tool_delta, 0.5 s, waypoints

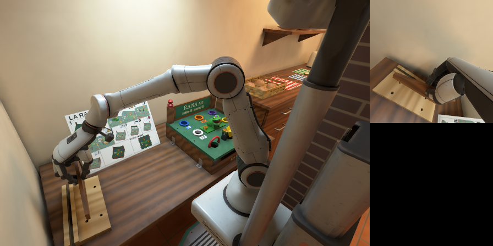R -367 551 482, -1 100 0, -86 -1 -52, 7, tips 21 54 176, 33 82 178, 9 82 177, -14 60 80, -31 60 72. Base. Camera 705, 3 52 85, 100 -5 0

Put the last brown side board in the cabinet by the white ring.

R456323462501500494493t501517494i498491497m500491496r500500500l501500500 B500500500
